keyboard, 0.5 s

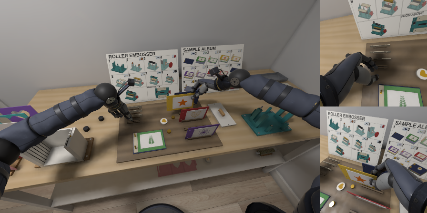R 167 429 493, -52 85 -9, -16 1 99, 0, tips 15 39 124, 24 53 125, 5 53 125, -10 40 58, -21 40 53. L -153 493 403, 41 90 -13, 54 -35 -76, 13, tips 15 -33 125, 24 -61 125, 6 -61 125, -10 -40 66, -22 -39 59. Base. Head -10 46. Camera 574, 0 72 70, 100 0 0

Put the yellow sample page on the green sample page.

R> a1 ring -1 1 0 L> d3 f12 w46 i13 e22 j18
